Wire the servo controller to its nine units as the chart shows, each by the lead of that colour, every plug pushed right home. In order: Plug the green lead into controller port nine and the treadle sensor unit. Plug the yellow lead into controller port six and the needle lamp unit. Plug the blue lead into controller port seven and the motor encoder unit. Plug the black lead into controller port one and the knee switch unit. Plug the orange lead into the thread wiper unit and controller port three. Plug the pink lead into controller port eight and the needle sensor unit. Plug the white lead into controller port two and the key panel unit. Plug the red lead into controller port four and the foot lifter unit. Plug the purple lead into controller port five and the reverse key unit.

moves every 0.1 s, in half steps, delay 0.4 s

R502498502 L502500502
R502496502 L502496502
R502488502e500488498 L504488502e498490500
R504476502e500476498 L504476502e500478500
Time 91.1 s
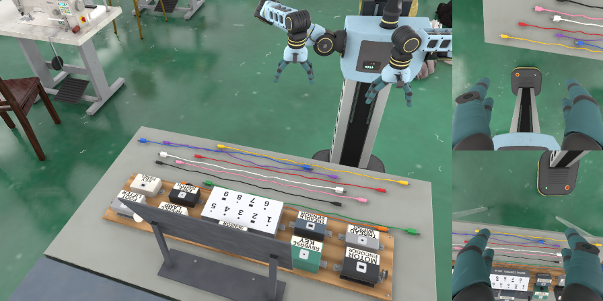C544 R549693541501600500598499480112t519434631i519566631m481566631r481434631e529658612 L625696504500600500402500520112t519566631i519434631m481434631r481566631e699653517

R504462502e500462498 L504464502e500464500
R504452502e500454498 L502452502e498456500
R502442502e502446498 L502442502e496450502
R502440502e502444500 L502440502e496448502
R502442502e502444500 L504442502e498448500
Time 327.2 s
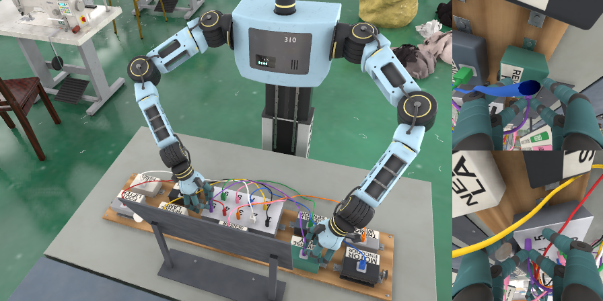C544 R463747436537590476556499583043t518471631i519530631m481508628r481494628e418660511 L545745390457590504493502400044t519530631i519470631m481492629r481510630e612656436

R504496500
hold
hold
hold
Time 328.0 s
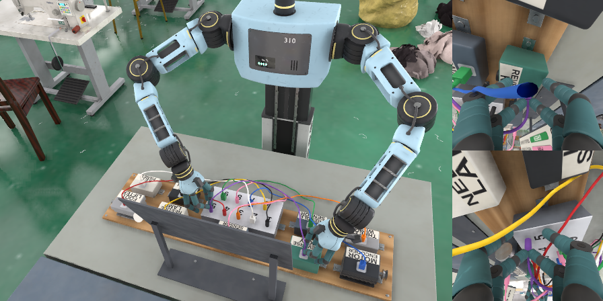C544 R463747437537590477556498583043t518471631i519530631m481508628r481494628e417660511 L545746390457590505493502400044t519530631i519470631m481492629r481510630e613656436

Rm500502502r500498501
Rm500498503r500501502
Rm500495502
Rm500498502r500502502
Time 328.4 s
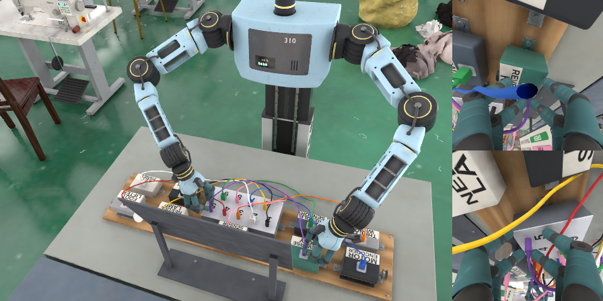C544 R464747436537590478556498583043t518471631i519530631m481514627r481486628e417660511 L545746390457590505493502400044t519530631i519470631m481492629r481510630e613656436

Rm500500502
hold
Rm500500502
hold
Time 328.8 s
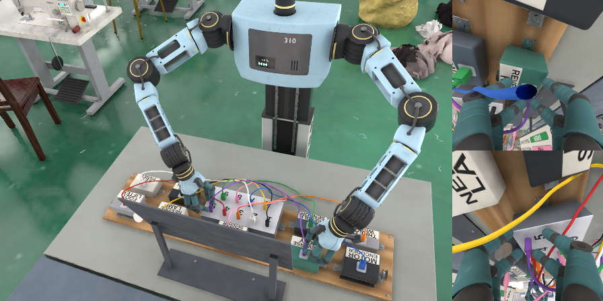C544 R464747436537590478556498583043t518471631i519530631m481513629r481485630e417660511 L545746390457590505493502400044t519530631i519470631m481492629r481510630e613656436

hold
R502496502498500502500m500499500
R504492502m500499499
R506494502498500502500m500498498
R506498502498500502500m500500499
hold
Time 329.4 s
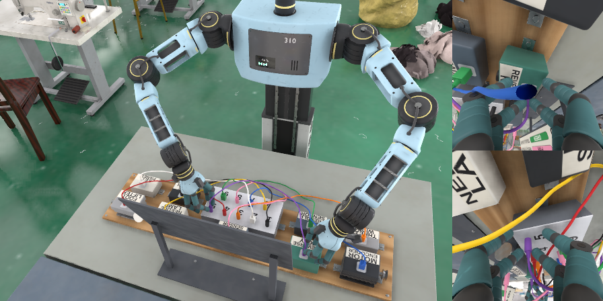C544 R464747436537590478556498583043t518471631i519530631m481514632r481486631e417660511 L545746390457590505493502400044t519530631i519470631m481492629r481510630e613656436

hold
hold
Rm500491498r500508499
Rm500484493r500516493
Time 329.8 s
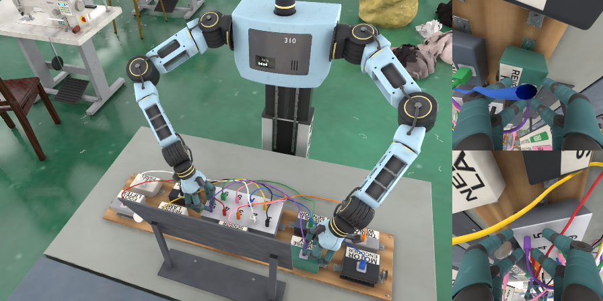C544 R464746436535591476556500583043t518471631i519530631m481513630r481486631e417659511 L545746390457590505493502400044t519530631i519470631m481492629r481510630e613656436

Rm500484493r500516493
Rm500484492r500516492
Rm500484492r500516492
hold
hold
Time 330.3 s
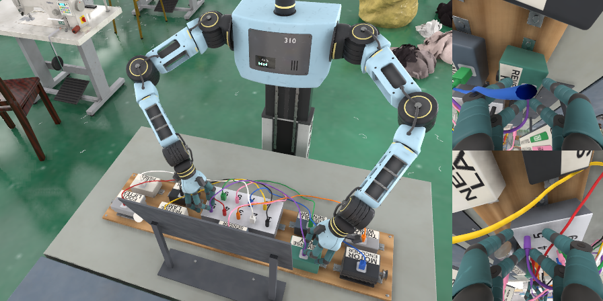C544 R464746436535591476556500583043t518471631i519530631m481509629r481490630e417659511 L545746390457590505493502400044t519530631i519470631m481492629r481510630e613656436

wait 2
R500500500
R500504500 L500502502
R500514500 L500512502
R500524502 L500522502
R500526502 L500524502
L500522502
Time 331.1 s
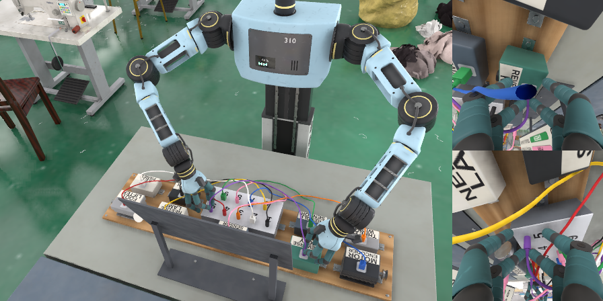C544 R464746436535590476556500583043t518471631i519530631m481508629r481491630e417659511 L545746390457590505493502400044t519530631i519470631m481492629r481510630e613656436

R498522502
R498520502 L500518502
R498510502 L500508502
R498500502 L500498502
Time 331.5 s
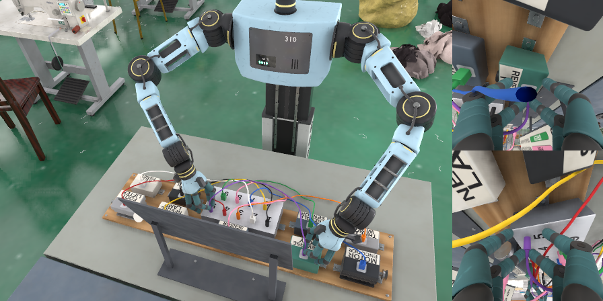C544 R465747436536590475556501583043t518471631i519530631m481507628r481490629e418660510 L545746390456590504493501400044t519530631i519470631m481492629r481510629e612657436

R498498502 L500496502
hold
hold
hold
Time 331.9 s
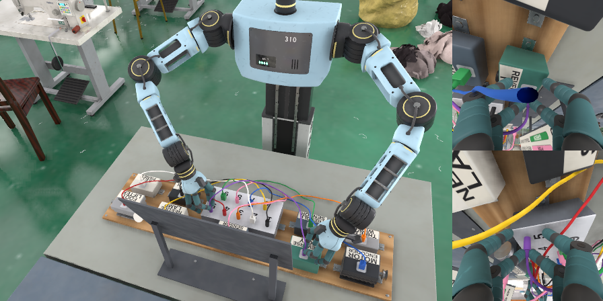C544 R465747436536590475556501583043t518471631i519530631m481508628r481490629e418660511 L545746390456590504493501400044t519530631i519470631m481492629r481510629e612657436

Rm500502499r500497499
Rm500508499r500491499
Rr500493498
R500500502m500507498r500492499
Rm500503501r500499501
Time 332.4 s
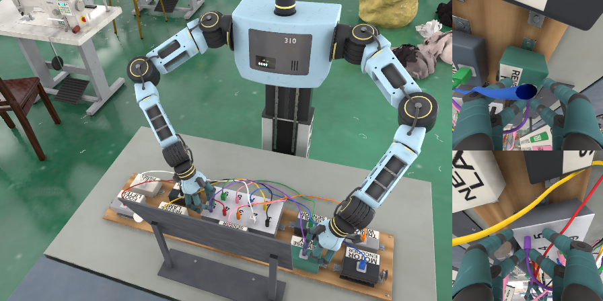C544 R465747436536590476556500583043t518471631i519530631m481508629r481491629e417660511 L545746390457590505493502400044t519530631i519470631m481491629r481509630e613656436

Rm500500502r500502502
Rm500497502r500504502
Rm500497502r500503502
Rm500498502
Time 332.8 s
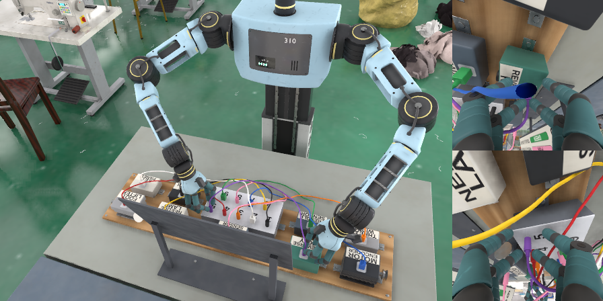C544 R464747436535590476556500583043t518471631i519530631m481515628r481483628e417660511 L545746390457590505493502400044t519530631i519470631m481491629r481509630e613656436

hold
Rm500500501
hold
hold
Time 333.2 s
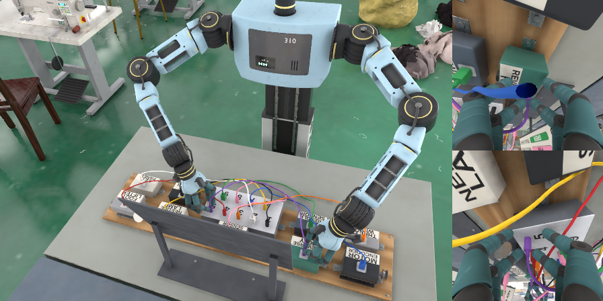C544 R464747436535591476556500583043t518471631i519530631m481514630r481485630e417660511 L545746390457590505493502400044t519530631i519470631m481491629r481509630e613656436

Lm500491500r500507500
Lm500493498r500508499
Lm500493498r500507498
Lm500496500r500505499
Lm500499502r500500501
Lm500502502r500498502
Lm500502502r500497502
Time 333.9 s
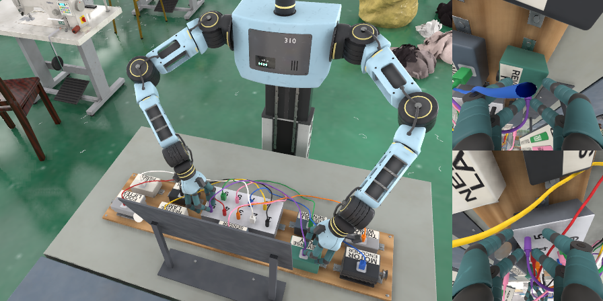C544 R464747436535591476556500583043t518471631i519530631m481514631r481486631e417660511 L545746390457590505493502400044t519530631i519470631m481487629r481513629e613656436

hold
Lm500501501
Lr500499501
hold
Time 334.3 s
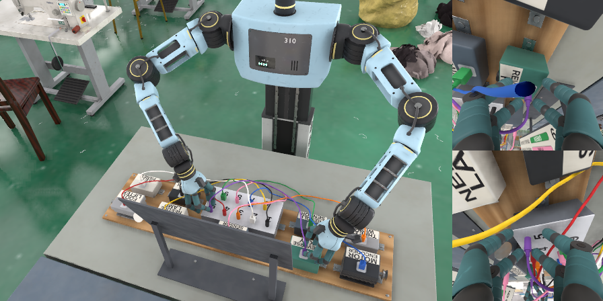C544 R464747436535591476556500583043t518471631i519530631m481514631r481486631e417660511 L545746390457590505493502400044t519530631i519470631m481485630r481515630e613656436

hold
R496480506t500493500i500506500m500522500r500478500 L506480502t500507500i500494500m500477501r500523500
R488458510t500492500i500507500m500523500r500477500 L514458500i500493500
R482430518 L526430500i500494500m500480500
R478412526 L534414506
R488406542 L536408524
R499410556 L536412544
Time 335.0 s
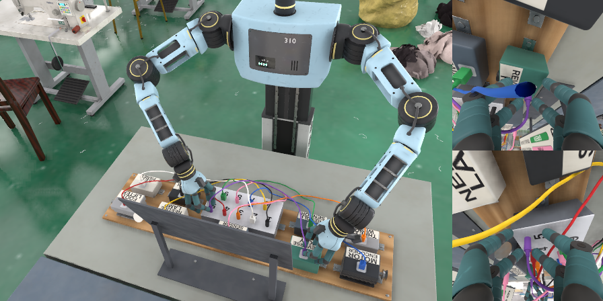C544 R464745436535591476556500583049t518467631i519532631m481523632r481477632e416658512 L546744390457590505493502400050t519533632i519467631m481477632r481523632e615654436

R513420570 L533422564
R523428580 L533430576
R529434586 L531436584
R531438584 L529442586
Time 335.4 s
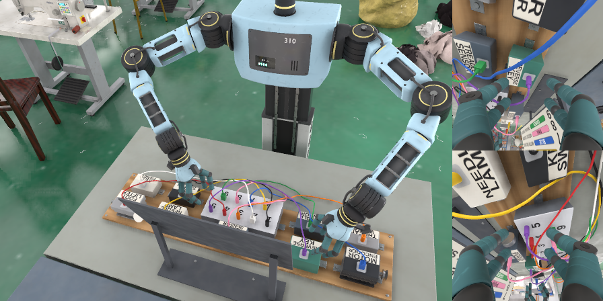C544 R461731441535591476556501583058t518463631i519537631m481536631r481463631e412651522 L551730391458590504493501400058t519537631i519463631m481463631r481537631e625646440

R525450570 L523452572
R519464550 L515466552
R512480528 L508480528
hold
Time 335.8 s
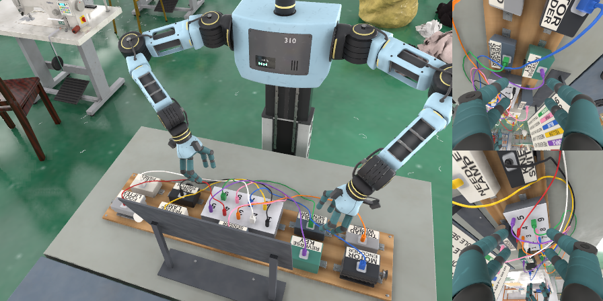C544 R464718455535591475556501583058t518463631i519537631m481537631r481463631e409646535 L557718404458590504493501400058t519537631i519463631m481463631r481537631e638641449

R500498504
hold
hold
hold
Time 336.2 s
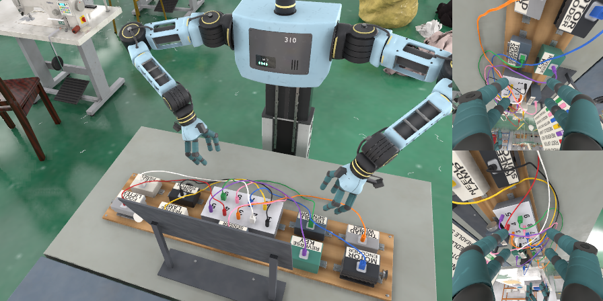C544 R467712463535591476556501583058t518463631i519537631m481537631r481463631e409644540 L560712412458590504493501400058t519537631i519463631m481463631r481537631e642640454

hold
hold
L500500502
hold
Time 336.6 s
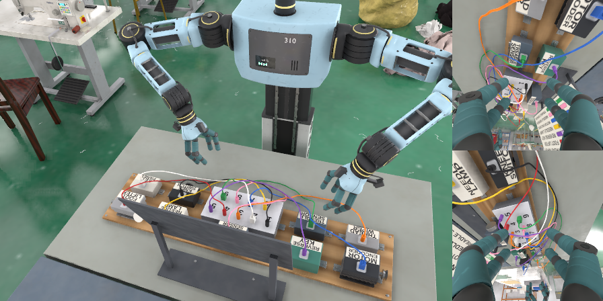C544 R467712463535591476556500583058t518463631i519537631m481537631r481463631e409644540 L560712412458590505493502400058t519537631i519463631m481463631r481537631e642640454

hold
hold
hold
hold
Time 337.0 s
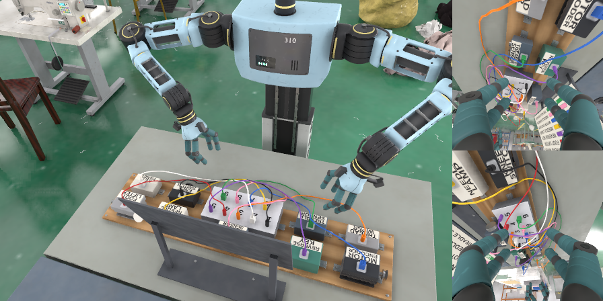C544 R467712463535591476556500583058t518463631i519537631m481537631r481463631e409644540 L560712412458590505493502400058t519537631i519463631m481463631r481537631e642640454

hold
hold
hold
hold
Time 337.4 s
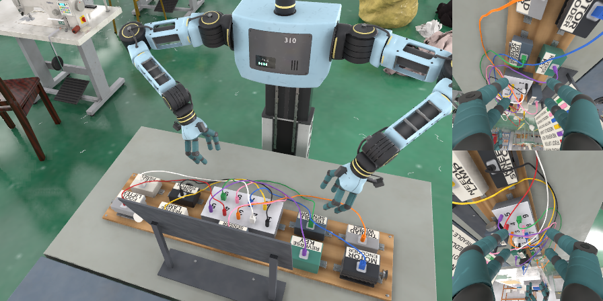C544 R467712463535591476556500583058t518463631i519537631m481537631r481463631e409644540 L560712413458590505493502400058t519537631i519463631m481463631r481537631e642640454

hold
hold
hold
hold
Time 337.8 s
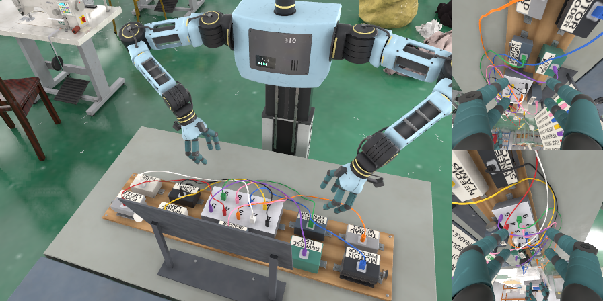C544 R467712463535591476556500583058t518463631i519537631m481537631r481463631e409644540 L560712413458590505493502400058t519537631i519463631m481463631r481537631e642640454

done
